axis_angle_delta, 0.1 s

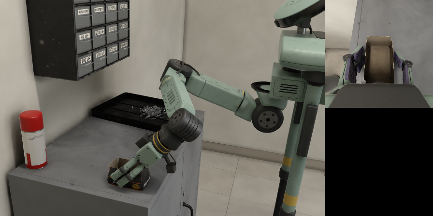R 597 430 33, 70 0 -72, 0 -100 0, 77. Camera 248 1203 558, 28 -89 -36, -95 -31 3

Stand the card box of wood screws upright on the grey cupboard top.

position: 0.0 0.0 0.0; rotation: 0.65 0.76 0.01 0.2; gripper: 8.8
